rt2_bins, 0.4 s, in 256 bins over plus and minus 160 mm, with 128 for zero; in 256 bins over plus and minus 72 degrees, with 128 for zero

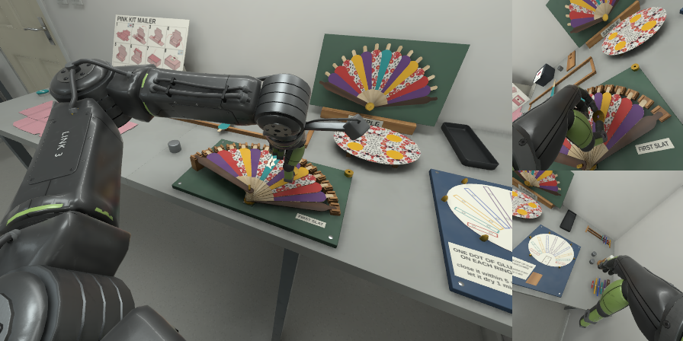R 441 -386 1162, 0 0 -100, 100 0 0, 96, tips 15 -12 123, 21 106 124, 4 106 125, -13 107 122, -28 104 102. L 447 209 925, -1 0 -100, -94 -35 1, 10, tips 18 -29 107, 18 -62 107, 6 -45 64, -10 -41 58, -21 -41 52. Base. Head 35 40. Camera 91 49 1251, 63 44 -64, 58 -82 0

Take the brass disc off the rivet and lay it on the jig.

0 128 128 128 128 128 128 0 128 128 128 128 128 128 128 128 128 128 128 128 128 128 128 187 86 122 128 127 172 240 128 128 128 128 128 128 128 128 128 128 128 128 128 128 128 128 128 128 128 128
